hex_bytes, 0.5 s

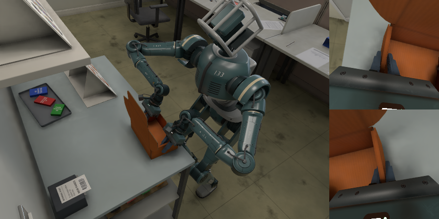R -54 959 892, -44 86 -26, -49 1 87, 9. L 55 938 700, -48 84 -24, -49 -3 87, 18. Base. Camera 983, 5 70 72, 100 -7 0

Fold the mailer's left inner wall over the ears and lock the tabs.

800800800800800800ECE7E081382D8007F87FCB17800800800
